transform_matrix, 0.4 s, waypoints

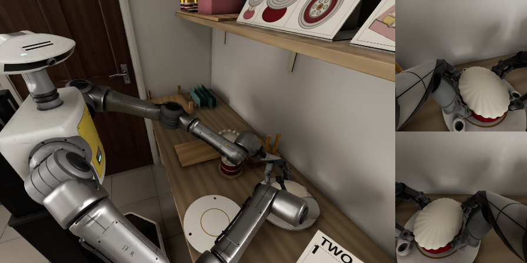R 761 -384 58, 17 48 -86, 93 -36 -1, 82, tips 11 2 134, 25 102 135, 6 98 135, -11 94 131. L 782 -276 56, -2 -51 -86, -100 1 2, 83, tips 11 -3 135, 24 -103 135, 6 -100 135, -11 -97 131. Base. Camera 281 -651 709, 29 76 -58, 93 -37 -2
right matrix: 0.313 0.935 0.169 0.761 0.804 -0.355 0.477 -0.384 0.506 -0.014 -0.862 0.058; gripper: 0.082; thumb: 0.011 0.002 0.134; index: 0.025 0.102 0.135; middle: 0.006 0.098 0.135; ring: -0.011 0.094 0.131
left matrix: -0.003 -1.000 -0.022 0.782 -0.859 0.013 -0.512 -0.276 0.512 0.017 -0.859 0.056; gripper: 0.083; thumb: 0.011 -0.003 0.135; index: 0.024 -0.103 0.135; middle: 0.006 -0.100 0.135; ring: -0.011 -0.097 0.131
base: 0.000 0.000 0.000

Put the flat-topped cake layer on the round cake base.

right matrix: 0.302 0.938 0.173 0.759 0.805 -0.348 0.481 -0.383 0.512 -0.006 -0.859 0.044; gripper: 0.066; thumb: 0.008 0.009 0.134; index: 0.026 0.095 0.136; middle: 0.006 0.097 0.135
left matrix: -0.004 -1.000 -0.005 0.782 -0.860 0.006 -0.511 -0.278 0.511 0.002 -0.860 0.042; gripper: 0.068; thumb: 0.010 -0.007 0.134; index: 0.024 -0.098 0.136
